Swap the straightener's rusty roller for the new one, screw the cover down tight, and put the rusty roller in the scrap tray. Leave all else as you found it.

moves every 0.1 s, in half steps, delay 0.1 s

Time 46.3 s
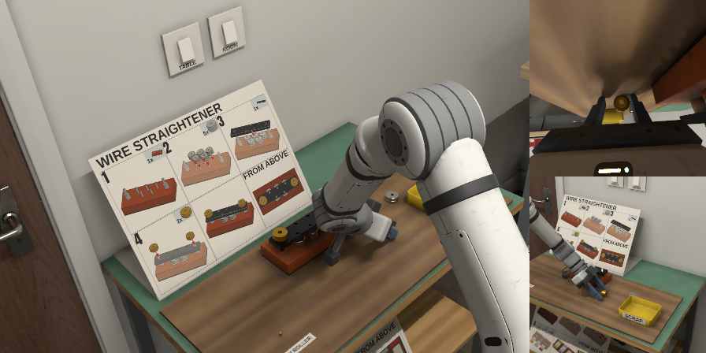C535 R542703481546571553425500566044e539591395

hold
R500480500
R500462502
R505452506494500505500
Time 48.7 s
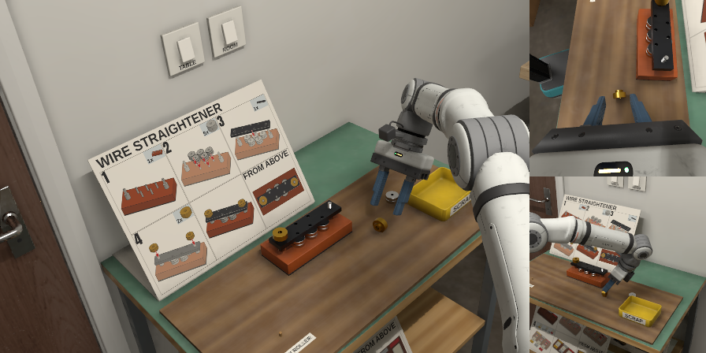C535 R544693485462583458426500568044e566617419

R502508504476502523500
R504522504485500514500
R504532504
R502522502
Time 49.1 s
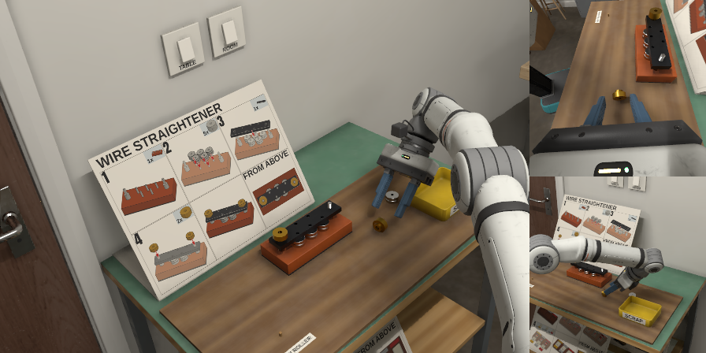C535 R544696486451570448427500568044e570633425

R500510502
hold
hold
hold
hold
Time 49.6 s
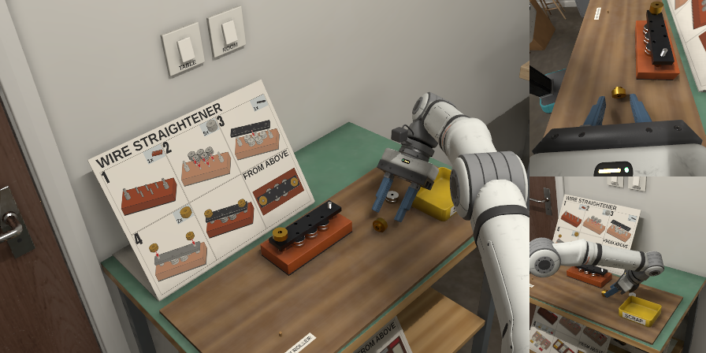C535 R544698486451570448427500568044e570636426

hold
R493508493500498500500
R487514487500496500500
R480518484500496500500
R482518486500496500500
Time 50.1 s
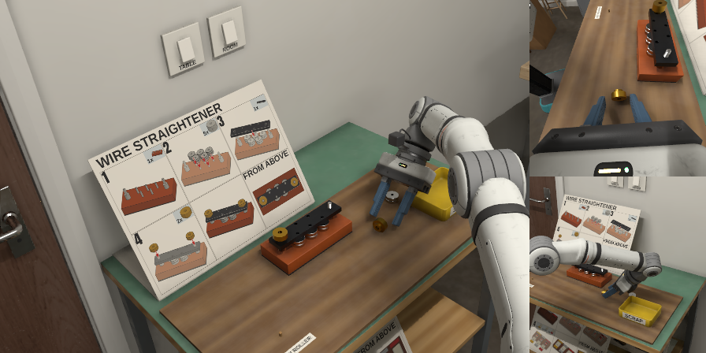C535 R542700484452570447426500567044e569635425

R489516491
R494512497500498500500
hold
hold
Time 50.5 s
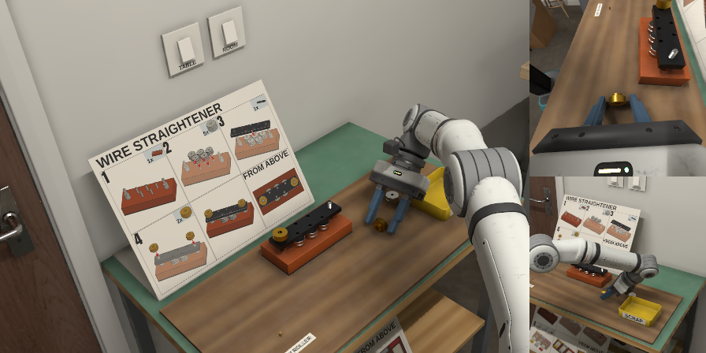C535 R540703483453570446425500566044e567634425

R500500500500500500476
hold
hold
hold
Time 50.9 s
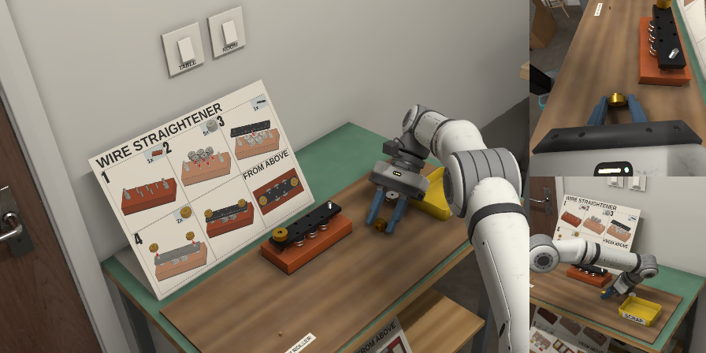C535 R540703483453570446425500566032e567634425

hold
hold
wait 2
R500482500
R500466498502500498500
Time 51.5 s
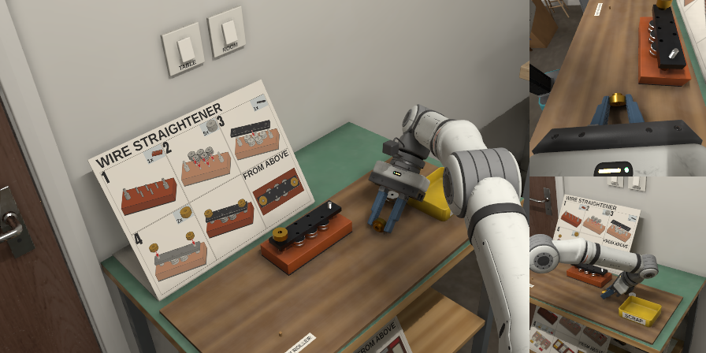C535 R540703483453570446425500566028e567634425

R500466496509500493500
R500478496517500486500
R502488498524500477500
R504496500529500473500
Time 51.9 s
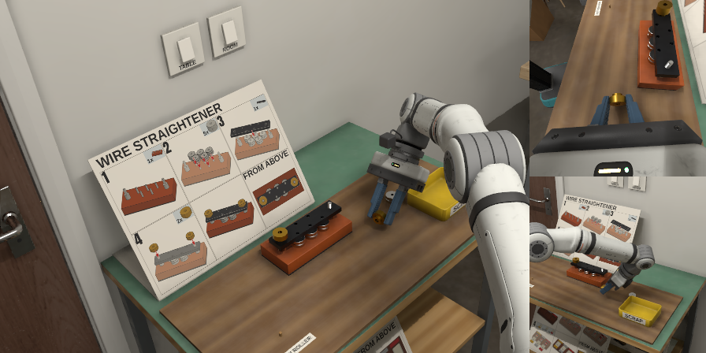C535 R540697482459578453425500566028e566625422

R506500501531500473500
R504502504531500473500
R504500504531500473500
R504500502531500473500
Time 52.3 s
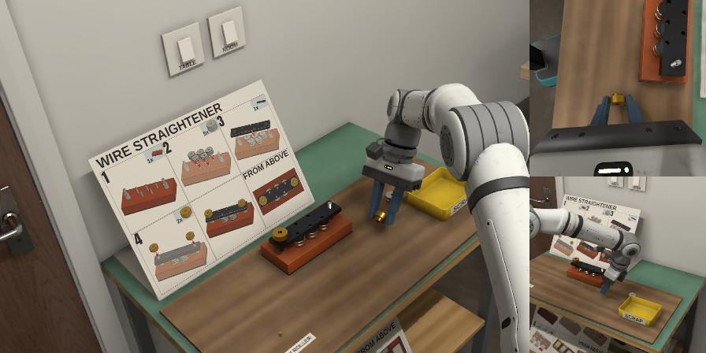C535 R541698482476593472425500566028e562609414

R504500502531500473500
R504500502531500473500
R504498502529500473500
R504498502529500473500
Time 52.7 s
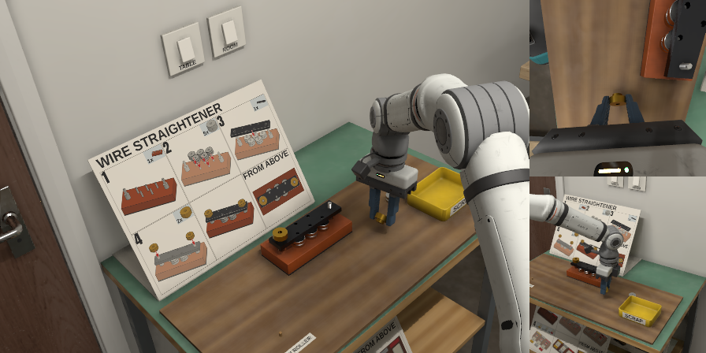C535 R542698483495600494424500565028e557597406

R504498504531502473500
R504498502531502473500
R504498502529500473500
R504498502529500473500
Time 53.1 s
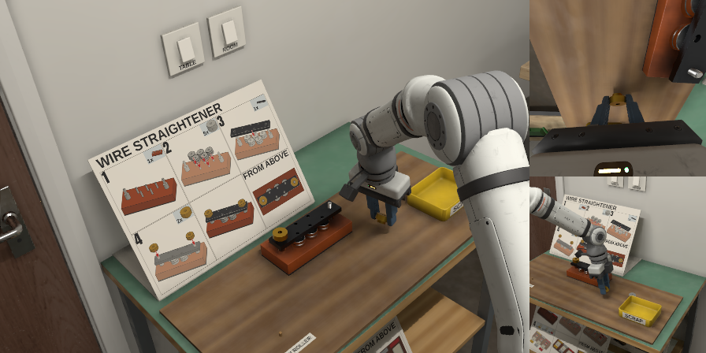C535 R543698483515598516425500566028e552590398

R504496502531500473500
R504496500531500473500
R504496502531500473500
R504496504529502473500
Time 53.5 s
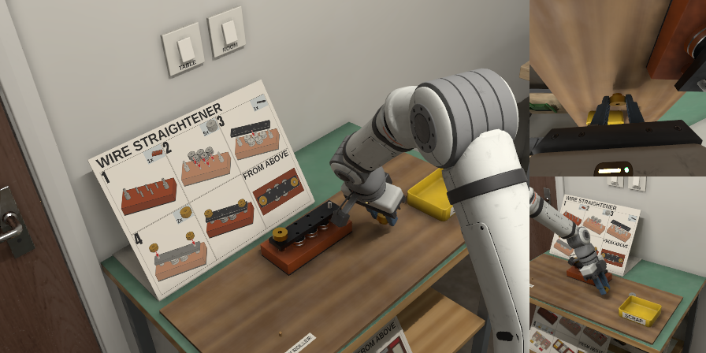C535 R544697483533587537425500566028e547587394

R502498502528502475500
R502502500524500479500
R500516498515500486500
R500526496506500495500
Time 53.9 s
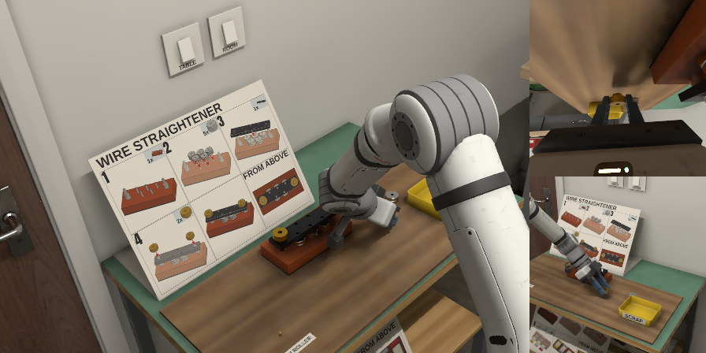C535 R544698484546572552425500566028e542588393

R500522498
hold
hold
R500500500
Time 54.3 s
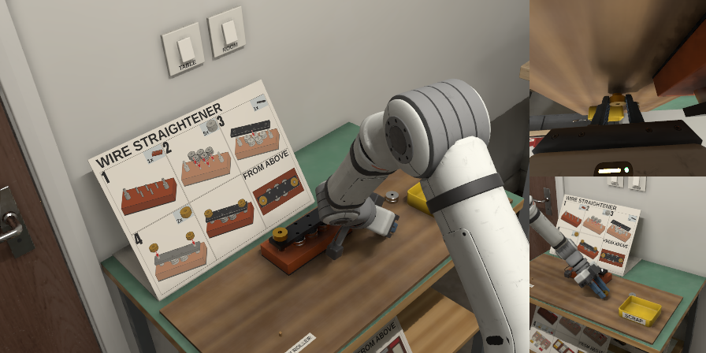C535 R544701483546571553425500566028e540590395

R500502500
R500506500
R500508500
R500508500
R500506498
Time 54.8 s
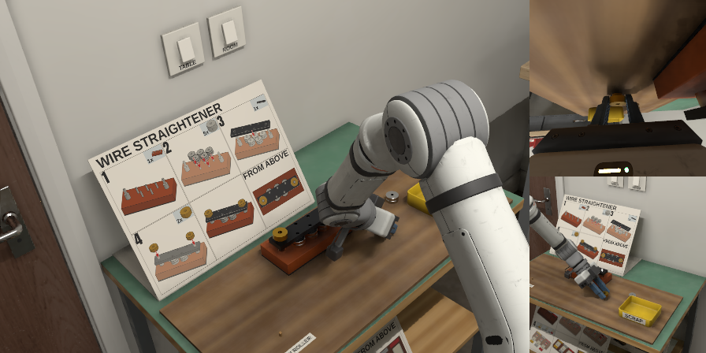C535 R544702483546571553425500566028e540591395

R500506500500500500516
R500504500
R500500500
hold
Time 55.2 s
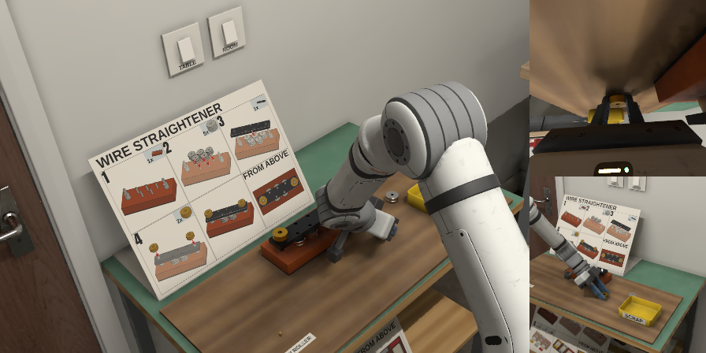C535 R544703483546571553425500566032e540591396

hold
hold
hold
hold
R500482500
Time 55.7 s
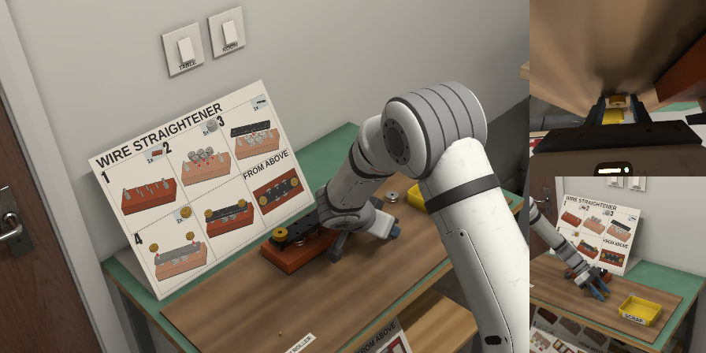C535 R544703483547571553425500566044e540591396

R500460500
R500430500
R498412500
R489406495498504502500
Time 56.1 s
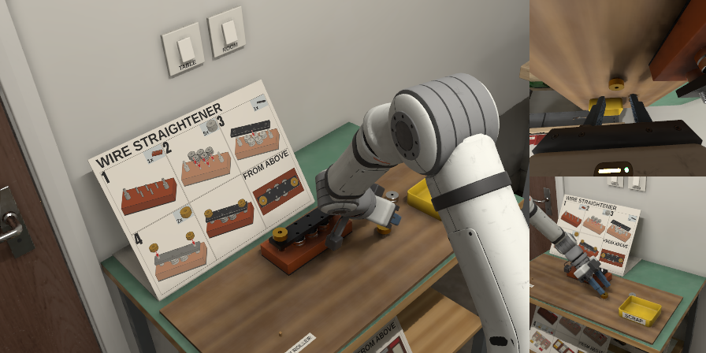C535 R544693483546571553425500566044e541587392

R479416490494512505500
R467446487489528511500
R456478482486540518500
R443498478484548522500
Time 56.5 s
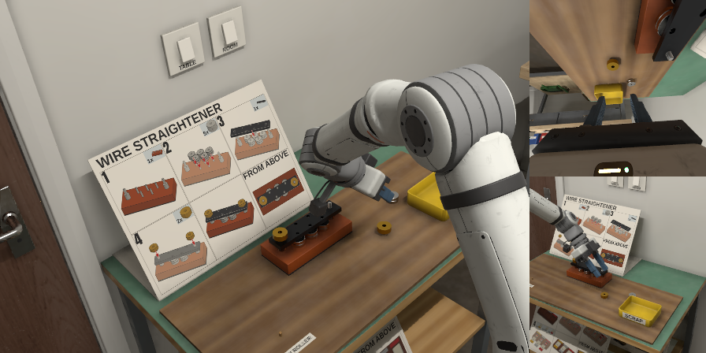C535 R539678481549577542435499576044e542582385

R437502474484552524500
R429504473485554528500
R425506473487554531500
R421504474491558533500
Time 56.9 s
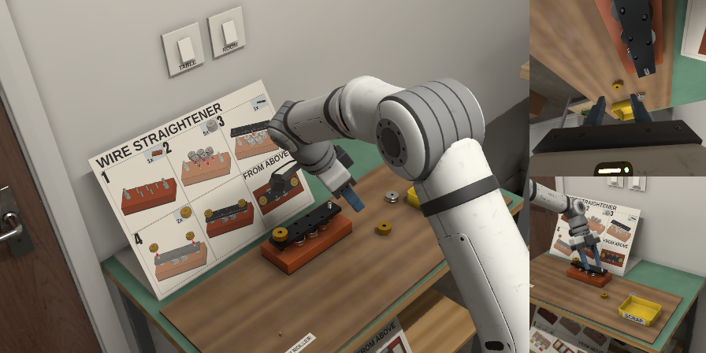C535 R525679476544588515468500595044e537587390

R417504474495562535500
R409504473500564536500
R405504475504566538500
R405500477508566537500
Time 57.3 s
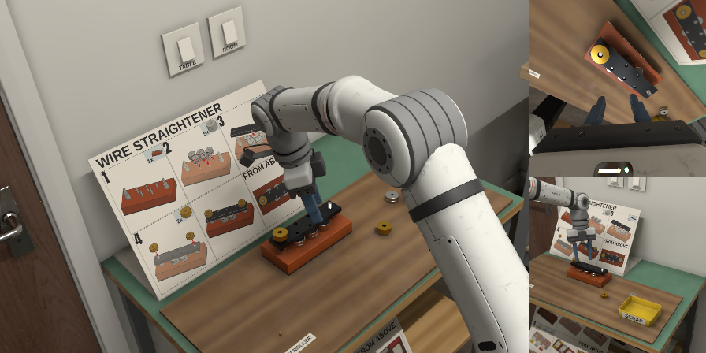C535 R506680470523597497513500599044e533592393

R414502483512562535500
R440510488511546525500
R467518493505526514500
R488514499503512506500
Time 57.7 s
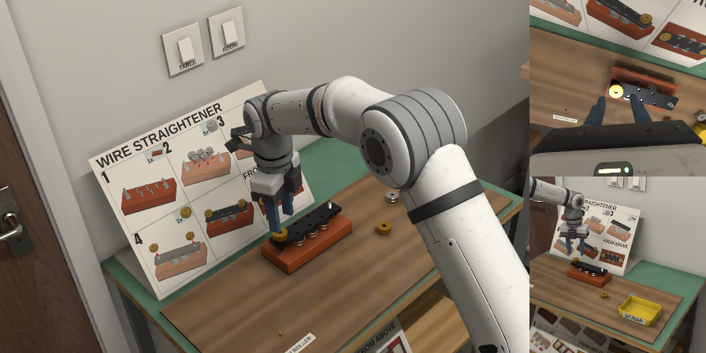C535 R491681466501600499549500587044e532590391

hold
hold
hold
hold
R500514500
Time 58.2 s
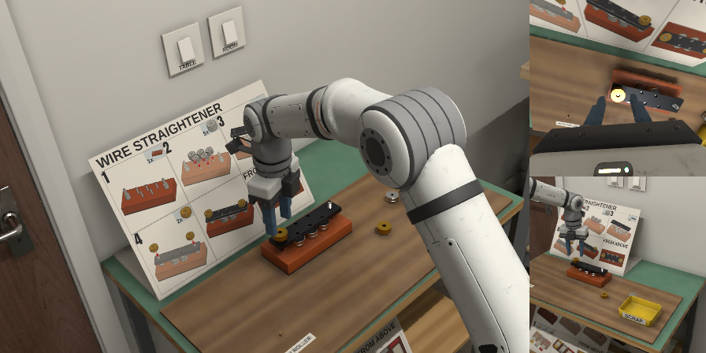C535 R490682466500600500552500586044e532590391

R500528500
R500536502
R502532502
R502520500
